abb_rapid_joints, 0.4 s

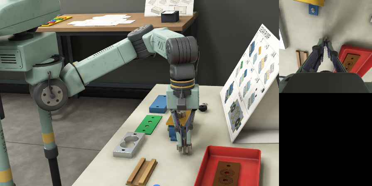R joints -42 108 80 102 70 95 18, 696 -101 912, 0 -1 -100, 99 17 0, 9. Torso joints 574. Base. Camera 920 -1076 1406, -31 89 -34, 95 31 -7
MoveAbsJ [-42.2,108.4,80.2,102.0,69.6,94.8,18.1], vmax, fine, tool0;
g_MoveTo 9.4;
Set_torso [574.1];
Set_base [0.0,0.0,0.0];

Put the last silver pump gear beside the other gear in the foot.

MoveAbsJ [-41.9,110.8,77.6,99.3,67.0,97.6,19.0], vmax, fine, tool0;
g_MoveTo 0.5;
Set_base [-0.1,0.0,0.0];
